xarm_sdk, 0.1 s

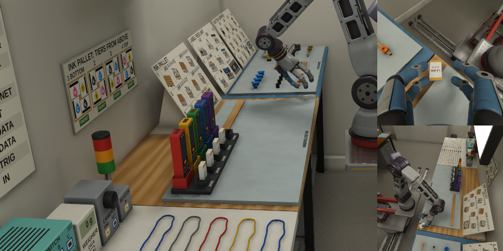R 583 -215 882, -53 -26 -81, -62 77 16, 46, tips 18 -31 146, 18 31 146, -18 31 146, -18 -31 147. Base. Camera 411 1988 1506, 28 -90 -33, -96 -26 -11
arm.set_servo_cartesian([582.9, -215.4, 881.7, 168.8, -34.3, -134.5])
arm.set_gripper_position(312)
arm.move_thumb(18.2, -30.9, 146.4)
arm.move_index(18.4, 31.4, 146.1)
arm.move_middle(-18.4, 30.8, 146.3)
arm.move_ring(-18.4, -31.0, 147.0)
base.move(0.0, 0.0, 0.0)

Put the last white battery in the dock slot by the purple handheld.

arm.set_servo_cartesian([575.8, -231.9, 867.8, 169.2, -35.4, -134.3])
arm.set_gripper_position(311)
arm.move_thumb(18.2, -30.8, 146.4)
arm.move_index(18.4, 31.0, 146.5)
arm.move_middle(-18.4, 30.9, 146.6)
arm.move_ring(-18.4, -31.1, 146.2)
base.move(0.0, 0.2, 0.0)
